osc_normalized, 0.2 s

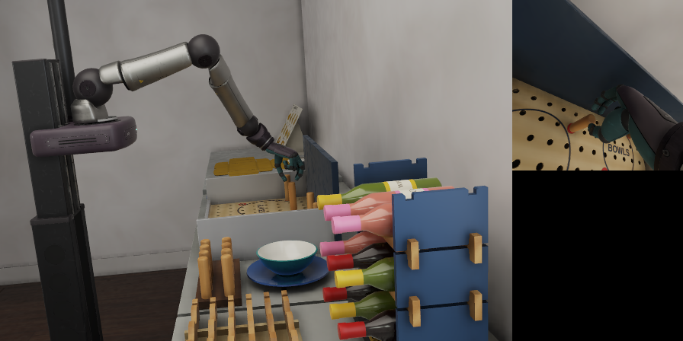R 653 193 159, 10 -2 -99, 98 -16 11, 27, tips 15 26 124, 24 67 125, 6 68 125, -10 41 61, -22 40 56. Base. Camera 497 -1664 556, 2 98 -19, 100 -4 -8

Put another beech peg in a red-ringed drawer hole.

[0.000, 0.000, 0.000, 0.000, 0.000, 0.000, 0.45, 0.000, 0.000, 0.000, 0.000, 0.000, 0.000, 0.000, 0.000, 0.000, 0.000, 0.011, -0.001, 0.005, 0.000, 0.005, 0.000, 0.000, 0.000]
